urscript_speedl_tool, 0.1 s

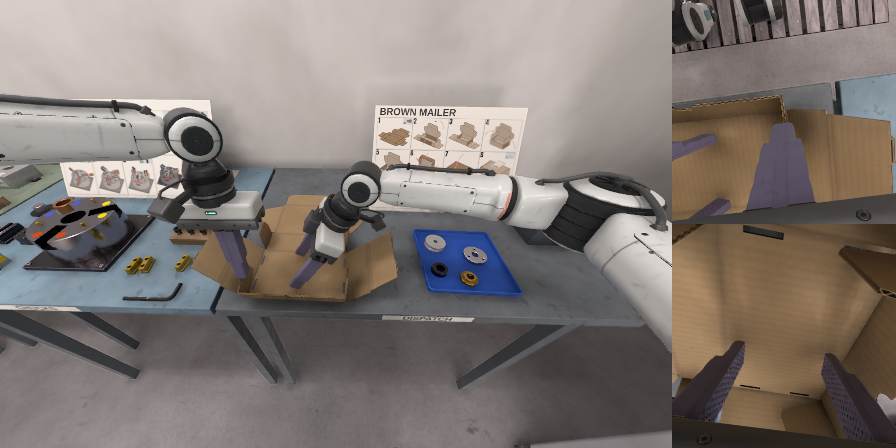R -85 426 312, -50 87 0, -1 0 -100, 80. L -189 373 265, 0 99 -12, -100 1 2, 0. Base. Head -5 43. Camera 454, 0 68 73, 100 0 0

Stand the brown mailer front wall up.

speedl(in_tool([-0.097, 0.009, -0.166, -0.01, 0.06, 0.02]), a=5) # right
rq_move(109) # right
speedl(in_tool([0.000, 0.000, 0.000, 0.00, 0.00, 0.00]), a=5) # left
rq_move(255) # left
set_base([0.000, 0.000, 0.00])
set_head([0.00, 0.00])
